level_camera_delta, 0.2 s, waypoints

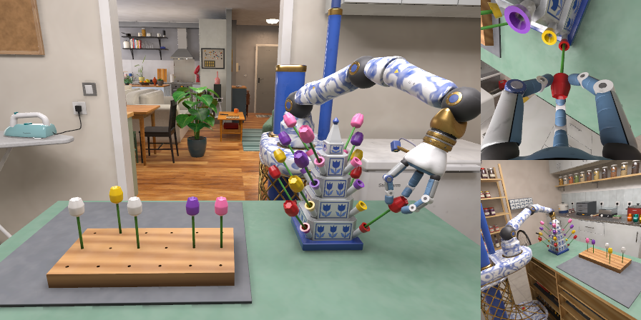R 377 292 649, -40 92 -2, 91 39 -14, 27, tips 0 -22 146, 19 11 146, -18 10 146. Base. Camera 452, 0 28 96, 100 -1 0

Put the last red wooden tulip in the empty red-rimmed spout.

R500501499499500499504t500498500i502501500m498501500 B500500500
